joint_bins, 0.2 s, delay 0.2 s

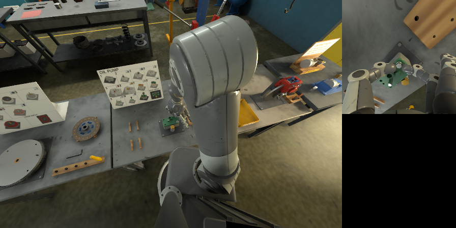R joints -59 21 -33 132 11 37 118, 401 186 85, 0 0 -100, -46 -89 0, 13, tips 0 -20 158, 30 110 169, 0 17 160, -30 111 167. Torso joints 759. Base. Head 8 60. Camera 6 166 791, 50 7 -87, 14 -99 0

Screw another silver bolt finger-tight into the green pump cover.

147 126 149 127 114 129 54 24 128 128 128 128 129 127 128 128 128 128 130 126 128 128 128 128 128 128
